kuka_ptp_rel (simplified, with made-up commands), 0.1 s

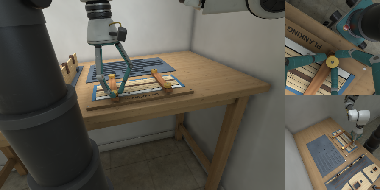R joints 14 39 -59 131 -148 102 142, 196 -77 863, 0 0 -100, -29 96 0, 26, tips 0 -21 199, 18 1 199, -13 13 199. Torso joints 527. Base. Camera -201 -196 1070, 87 6 -49, 4 -100 -6

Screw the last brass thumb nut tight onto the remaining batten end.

PTP_REL {A1 -0.02, A2 0.07, A3 0.02, A4 0.02, A5 0.03, A6 -0.07, A7 -0.02}
GRIP(36.3)
SET_index({index_x -0.2, index_y 2.2, index_z 0.0})
SET_middle({middle_x -1.3, middle_y -0.5, middle_z 0.0})
